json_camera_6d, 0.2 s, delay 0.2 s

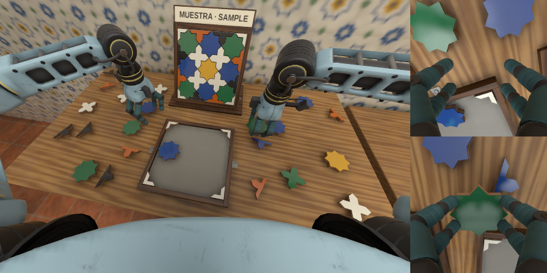R 180 -40 465, 2 46 89, -15 88 -45, 50, tips 19 -33 131, 19 33 131, -19 33 131, -19 -33 131. L -201 -89 498, 0 55 84, 55 -70 45, 62, tips 19 39 131, 19 -39 131, -19 -39 131, -19 39 131. Base. Head 0 57. Camera 439, 0 -54 -84
{"right": {"position": [0.180, -0.040, 0.465], "rotation": [0.988, 0.125, -0.091, -0.153, 0.881, -0.448], "gripper": 0.050, "thumb": [0.019, -0.033, 0.131], "index": [0.019, 0.033, 0.131], "middle": [-0.019, 0.033, 0.131], "ring": [-0.019, -0.033, 0.131]}, "left": {"position": [-0.201, -0.089, 0.498], "rotation": [-0.833, -0.463, 0.302, 0.553, -0.699, 0.454], "gripper": 0.062, "thumb": [0.019, 0.039, 0.131], "index": [0.019, -0.039, 0.131], "middle": [-0.019, -0.039, 0.131], "ring": [-0.019, 0.039, 0.131]}, "base": [0.000, 0.000, 0.000], "head": [-0.001, 1.000]}

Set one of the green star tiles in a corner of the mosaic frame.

{"right": {"position": [0.074, -0.021, 0.455], "rotation": [0.986, 0.142, -0.091, -0.168, 0.898, -0.406], "gripper": 0.035, "thumb": [0.019, -0.025, 0.130], "index": [0.019, 0.020, 0.129], "middle": [-0.019, 0.020, 0.129], "ring": [-0.019, -0.020, 0.129]}, "left": {"position": [-0.240, -0.139, 0.543], "rotation": [-0.708, -0.593, 0.385, 0.706, -0.596, 0.381], "gripper": 0.063, "thumb": [0.019, 0.039, 0.131], "index": [0.019, -0.040, 0.131], "middle": [-0.019, -0.040, 0.131], "ring": [-0.019, 0.039, 0.131]}, "base": [0.000, 0.000, 0.000], "head": [-0.004, 1.000]}
